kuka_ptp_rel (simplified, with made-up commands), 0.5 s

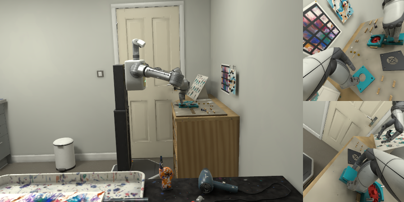R joints 67 47 -84 124 69 -42 0, 477 1 939, 0 0 -100, -3 100 0, 24, tips 14 23 134, 17 77 135, 7 48 68, -11 46 60. L joints 34 74 -43 136 53 -60 37, 537 252 1023, 0 0 -100, -83 55 0, 12, tips 15 -30 134, 16 -71 135, 7 -47 80, -11 -44 72. Torso joints 797. Base. Camera 313 -2492 1437, -5 98 -18, 100 4 -4

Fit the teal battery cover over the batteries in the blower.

R: PTP_REL {A1 -0.67, A2 -0.47, A3 -0.23, A4 -0.30, A5 -1.88, A6 -0.17, A7 1.02}
R: GRIP(9.1)
R: SET_thumb({thumb_x 1.2, thumb_y 0.5, thumb_z 0.0})
L: GRIP(12.4)
